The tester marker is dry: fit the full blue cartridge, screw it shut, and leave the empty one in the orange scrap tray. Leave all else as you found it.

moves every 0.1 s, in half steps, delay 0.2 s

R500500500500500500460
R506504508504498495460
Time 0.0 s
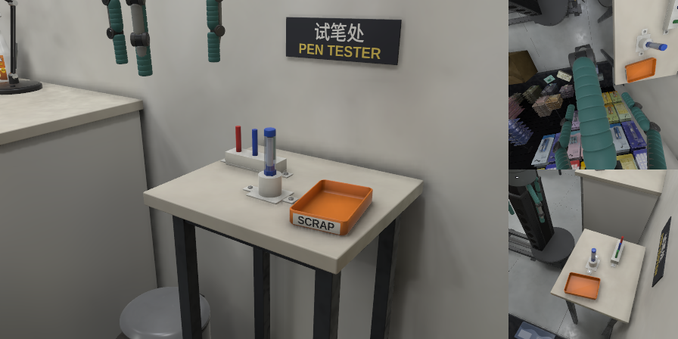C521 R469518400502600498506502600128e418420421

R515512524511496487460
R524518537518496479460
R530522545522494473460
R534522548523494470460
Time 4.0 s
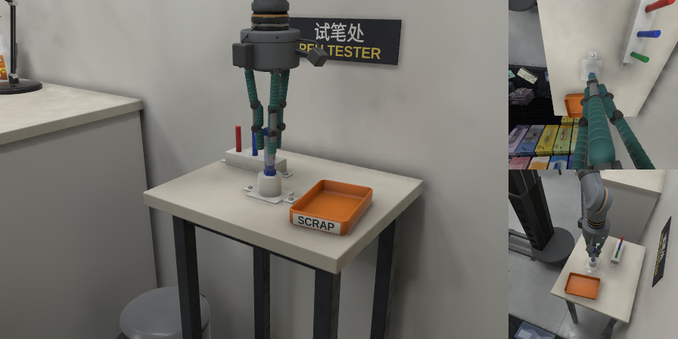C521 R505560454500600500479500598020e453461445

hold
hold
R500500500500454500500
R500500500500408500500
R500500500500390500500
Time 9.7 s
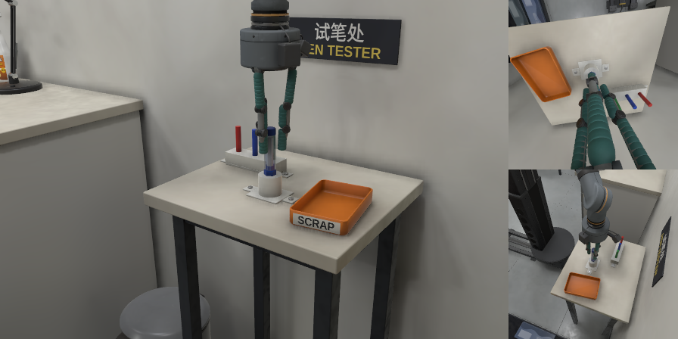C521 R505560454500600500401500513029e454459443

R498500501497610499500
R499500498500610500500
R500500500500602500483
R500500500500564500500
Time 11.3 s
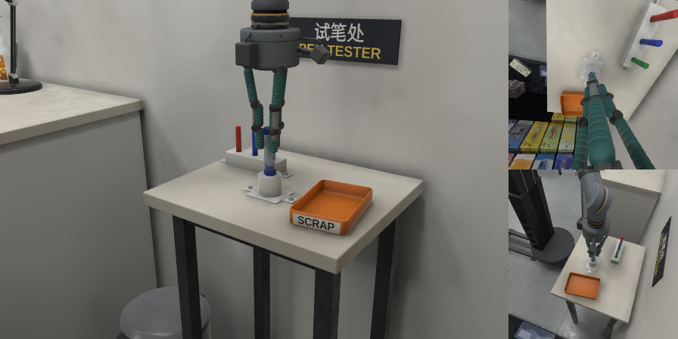C521 R505560454500600500456500590020e453460445

R500500500502390499500
R501500502500390500500
R501500502501388502500
R501500502503388501500
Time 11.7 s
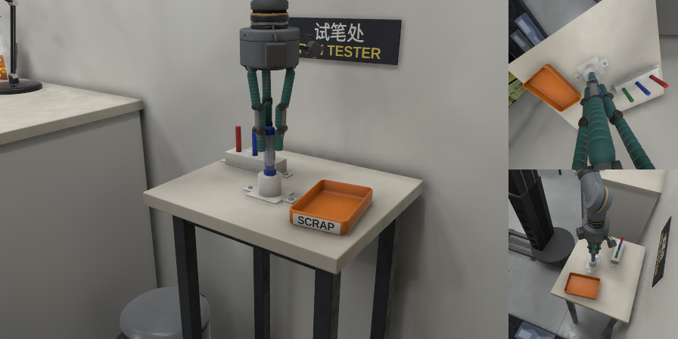C521 R505560454500600500404500529020e454459443

R501500502504390500500
R499500503503390501500
R499500503503390501500
R499500503503390501500
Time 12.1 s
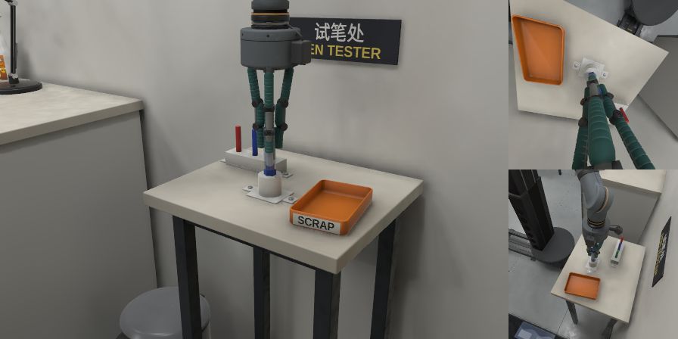C521 R505560453500600500415500448020e454459442

R499500503503390501500
R499500503503390501500
R499500503503390501500
R499500503503390501500
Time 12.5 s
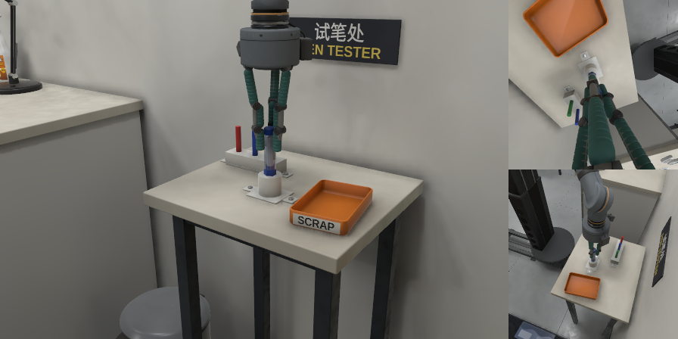C521 R505560453501600499492499400020e455459441

R498500501501390502500
R498500501501390502500
R498500501501388502500
R498500501501388502500
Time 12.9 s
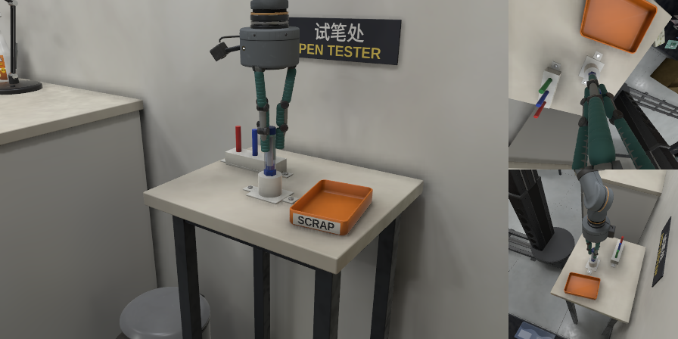C521 R505560454501600499560499420020e455459440

R498500501501390502500
R498500501501390502500
R498500501501390502500
R498500501501390502500
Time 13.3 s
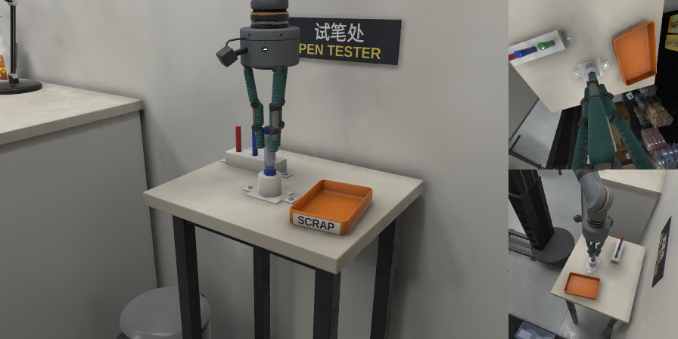C521 R505560454501600500600499491019e455459439

R498500501501390502500e502512490
R498500501501390502500
R500500500503388501500
R500500500503396501510
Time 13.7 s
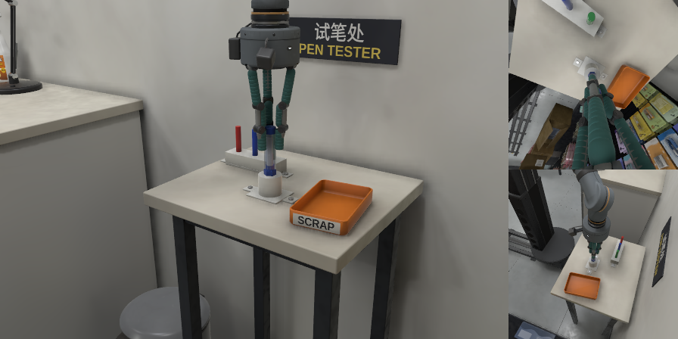C521 R505560454500600499573500568019e455460437

R498500501500438500509
R500500500500488500500
R501500497500544500500
R501500497500588500500
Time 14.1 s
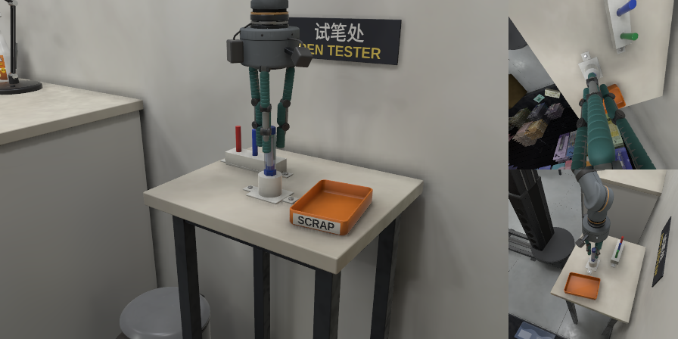C521 R505560454500600500524500597029e455461436

R500500500498608501500
R501500502498610501500
R501500502499610498500
R500500500499610498500
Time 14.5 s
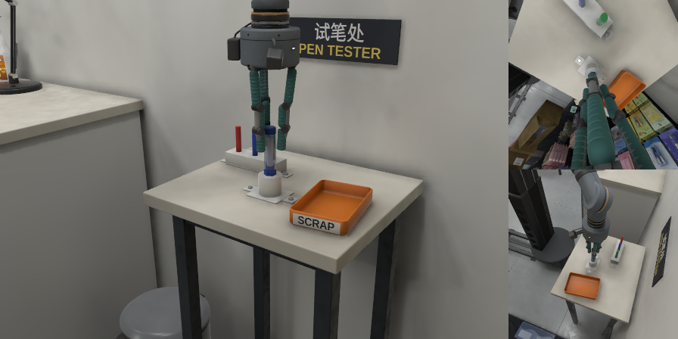C521 R505560454500600500583500555029e455461437

R499498498500612500500
R500500500498610501500
R502500499498610501500
R500500500500610500500e501500497
